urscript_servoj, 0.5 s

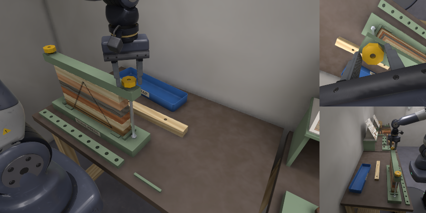R joints 3 5 103 0 72 130, 372 -15 1066, 0 0 -100, -74 67 -1, 48. Torso joints 499. Base. Camera 26 -363 1363, 64 45 -62, 58 -81 2
servoj([0.0483, 0.0799, 1.7954, -0.0039, 1.2608, 2.2634])
rq_move(144)
set_torso([0.499])
set_base([0.000, 0.000, 0.0000])

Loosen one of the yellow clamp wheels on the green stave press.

servoj([0.0485, 0.0822, 1.7949, -0.0039, 1.2608, 2.6080])
rq_move(245)
set_base([0.000, 0.000, -0.0001])
